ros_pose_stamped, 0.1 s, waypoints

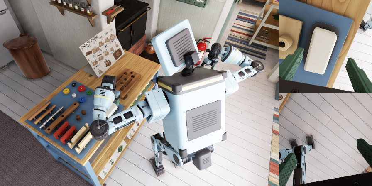R 326 -380 939, 1 -1 -100, 1 -100 1, 110. L 290 445 911, 0 0 -100, -75 -67 1, 78. Base. Camera -462 587 1892, 59 -27 -76, -37 -93 4
right_pose: {position: {x: 0.3257, y: -0.3797, z: 0.9386}, orientation: {x: 1.000, y: 0.004, z: 0.005, w: 0.003}}
right_gripper: {position: 0.1100}
left_pose: {position: {x: 0.2897, y: 0.4454, z: 0.9112}, orientation: {x: 0.913, y: -0.409, z: -0.001, w: 0.003}}
left_gripper: {position: 0.0780}
base: {forward: 0.0000, left: 0.0000, turn_left: 0.000}

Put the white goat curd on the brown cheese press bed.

right_pose: {position: {x: 0.3261, y: -0.3802, z: 0.9391}, orientation: {x: 1.000, y: 0.000, z: 0.000, w: 0.000}}
left_pose: {position: {x: 0.2849, y: 0.4632, z: 0.8945}, orientation: {x: 0.902, y: -0.433, z: -0.002, w: -0.001}}
base: {forward: 0.0002, left: -0.0005, turn_left: 0.000}
